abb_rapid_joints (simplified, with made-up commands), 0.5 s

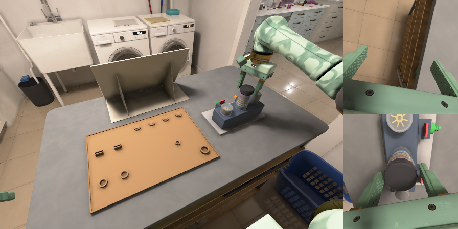R joints 75 67 -52 75 124 -129 -51, 498 -530 170, -1 1 -100, 98 20 -1, 62. L joints 28 67 -26 121 80 -92 67, 476 363 80, 42 0 -91, 0 -100 0, 110. Torso joints 287. Base. Head -25 44. Camera 161 -35 526, 65 -30 -70, -42 -91 0
T_ROB_R: MoveAbsJ [75.3,67.0,-52.0,75.0,123.8,-129.4,-51.4], v10, fine, tool0;
T_ROB_R: g_MoveTo 61.6;
T_ROB_L: MoveAbsJ [27.9,66.6,-25.7,121.4,79.7,-92.3,67.4], v10, fine, tool0;
T_ROB_L: g_MoveTo 110.0;
Set_torso [286.9];
Set_base [0.0,0.0,0.0];
Set_head [-25.0,44.0];

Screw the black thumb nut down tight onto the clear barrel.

T_ROB_R: MoveAbsJ [69.4,64.7,-42.1,75.2,123.2,-135.7,-110.0], v80, fine, tool0;
Set_base [0.0,0.1,0.0];
